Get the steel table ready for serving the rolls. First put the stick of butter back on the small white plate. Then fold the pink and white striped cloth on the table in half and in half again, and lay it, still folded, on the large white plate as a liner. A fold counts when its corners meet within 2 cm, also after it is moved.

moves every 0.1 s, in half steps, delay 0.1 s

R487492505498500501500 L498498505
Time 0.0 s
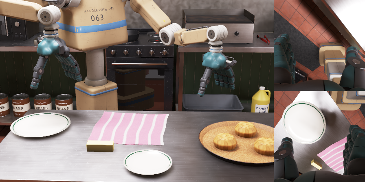C520 R411623631499600503574499567156t500404681i543593684m514593684r486593684l457593684e332542660 L592652683501600500425501433156t500597680i543407683m514407683r486407683l457407683e542599753

Rt500506500i500494500m500494500r500494500l500494500 L508494521
Rt500511500i500489500m500489500r500489500l500489500 L521486550
Rt500511500i500489500m500489500r500489500l500489500 L534480573
Rt500510499i500489500m500489500r500489500l500489500 L539478581
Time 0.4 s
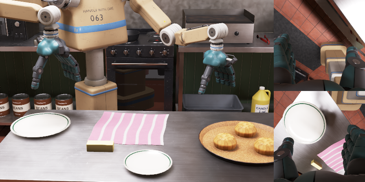C520 R411623630499600502575500567149t500410681i543586684m514586684r486586684l457586684e332545659 L595650690501600500425501434156t500597680i543407683m514407683r486407683l457407683e543601756

Rt500509499i500489500m500489500r500489500l500489500 L533478577
Rt500510499i500489499m500489499r500489499l500489499 L527482565
R482494503t500510499i500490499m500490499r500490499l500490499 L516488543
Rt500511500i500489500m500489500r500489500l500489500 L505494519
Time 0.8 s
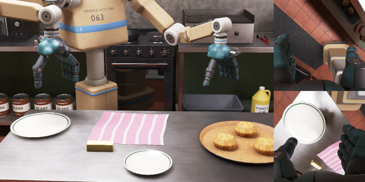C520 R411622630499600502575500567125t500421681i543572684m514572684r486572684l457572684e332545660 L602646705501600500425501434156t500597680i543407683m514407683r486407683l457407683e549603769

Rt500511500i500488500m500488500r500488500l500488500
Rt500511500i500487500m500487500r500487500l500487500
Rt500511500i500488500m500488500r500488500l500488500
R487492505t500511500i500488500m500488500r500488500l500488500
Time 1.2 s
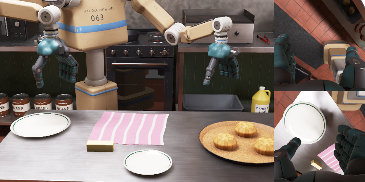C520 R411623630499600502575500567101t500432681i543559683m514559683r486559683l457559683e332544660 L602646705501600500425501434156t500597680i543407683m514407683r486407683l457407683e550603770

Rt500511500i500488500m500488500r500488500l500488500
Rt500511500i500488500m500488500r500488500l500488500
Rt500511500i500495500m500495500r500495500l500495500
R487492505499500498500t500511500i500495500m500495500r500495500l500495500
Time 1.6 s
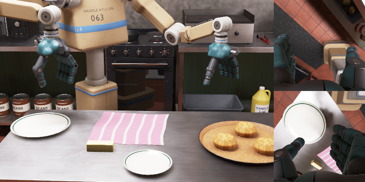C520 R411622630499600502575500567076t500443681i543546684m514546684r486546684l457546684e332545660 L602646705501600500425501434156t500597680i543407683m514407683r486407683l457407683e550603770

R490494508500498496500t500506500i500499500m500499500r500499500l500499500
R496496512504496494500i500496500m500496500r500496500l500496500
R503496518507494491500i500499500m500499500r500499500l500499500
R510496522510492486500t500505500i500498500m500498500r500498500l500498500
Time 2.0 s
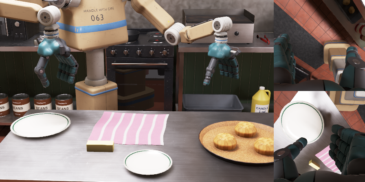C520 R413623631502600505573495568067t500450681i543543684m514543684r486543684l457543684e332545660 L602646705501600500425501434156t500597680i543407683m514407683r486407683l457407683e550603770

R516496526511490483500
R524496529513486478500t500505500
R531494531515486473500t500506498i500496499m500496499r500496499l500496499
R536490533517486470500t500501500i500499500m500499500r500499500l500499500
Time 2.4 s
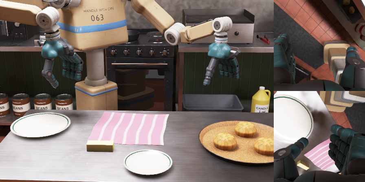C520 R420623636515598516565478573062t500454681i543542684m514542684r486542684l457542684e332547660 L602646705501600500425501434156t500597680i543407683m514407683r486407683l457407683e550603770

R543484535517484466500t500501500
R551476532515484460500
R556468530515486454500i500501500m500501500r500501500l500501500
R559462525515488449500
